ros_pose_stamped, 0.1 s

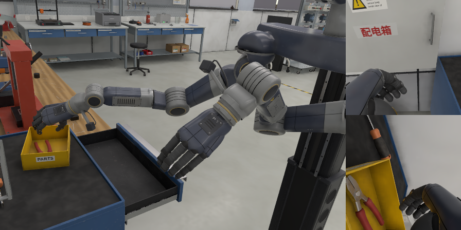R 638 -639 205, 12 -61 -78, 99 3 13, 48, tips 15 15 124, 21 78 126, 4 78 125, -12 79 122, -28 80 109. L 507 -40 391, 17 -46 -87, -95 -32 -1, 57, tips 15 -11 124, 21 -82 126, 4 -83 125, -12 -83 122, -27 -87 109. Camera 837 382 729, -55 -73 -41, -82 57 8
right_pose: {position: {x: 0.6378, y: -0.6385, z: 0.2050}, orientation: {x: 0.674, y: 0.660, z: -0.183, w: 0.277}}
right_gripper: {position: 0.0483}
right_thumb: {thumb_x: 0.0151, thumb_y: 0.0149, thumb_z: 0.1244}
right_index: {index_x: 0.0214, index_y: 0.0783, index_z: 0.1256}
right_middle: {middle_x: 0.0043, middle_y: 0.0780, middle_z: 0.1250}
right_ring: {ring_x: -0.0125, ring_y: 0.0787, ring_z: 0.1218}
right_little: {little_x: -0.0276, little_y: 0.0801, little_z: 0.1091}
left_pose: {position: {x: 0.5066, y: -0.0397, z: 0.3911}, orientation: {x: 0.787, y: -0.563, z: 0.208, w: 0.144}}
left_gripper: {position: 0.0570}
left_thumb: {thumb_x: 0.0151, thumb_y: -0.0106, thumb_z: 0.1244}
left_index: {index_x: 0.0210, index_y: -0.0822, index_z: 0.1256}
left_middle: {middle_x: 0.0041, middle_y: -0.0829, middle_z: 0.1254}
left_ring: {ring_x: -0.0125, ring_y: -0.0830, ring_z: 0.1216}
left_little: {little_x: -0.0270, little_y: -0.0868, little_z: 0.1093}

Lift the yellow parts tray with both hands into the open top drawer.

right_pose: {position: {x: 0.6005, y: -0.6526, z: 0.2025}, orientation: {x: 0.700, y: 0.656, z: -0.103, w: 0.265}}
right_gripper: {position: 0.0268}
right_thumb: {thumb_x: 0.0151, thumb_y: 0.0269, thumb_z: 0.1244}
right_index: {index_x: 0.0214, index_y: 0.0680, index_z: 0.1256}
right_middle: {middle_x: 0.0043, middle_y: 0.0668, middle_z: 0.1250}
right_ring: {ring_x: -0.0125, ring_y: 0.0667, ring_z: 0.1218}
right_little: {little_x: -0.0275, little_y: 0.0698, little_z: 0.1091}
left_pose: {position: {x: 0.5101, y: -0.0562, z: 0.3791}, orientation: {x: 0.745, y: -0.625, z: 0.213, w: 0.094}}
left_gripper: {position: 0.0373}
left_thumb: {thumb_x: 0.0151, thumb_y: -0.0211, thumb_z: 0.1244}
left_index: {index_x: 0.0210, index_y: -0.0702, index_z: 0.1256}
left_middle: {middle_x: 0.0041, middle_y: -0.0708, middle_z: 0.1254}
left_ring: {ring_x: -0.0125, ring_y: -0.0709, ring_z: 0.1216}
left_little: {little_x: -0.0271, little_y: -0.0750, little_z: 0.1092}
